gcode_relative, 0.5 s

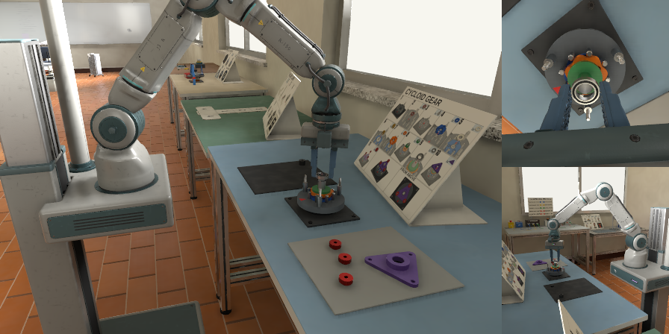R 541 -197 104, 0 0 -100, 87 -50 0, 31. Base. Camera 150 -956 441, 24 90 -36, 96 -26 -1

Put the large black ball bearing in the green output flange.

G91 G1 X-0.2 Y0.0 Z-19.7 A0.4 B-0.3 C0.0 S0.2
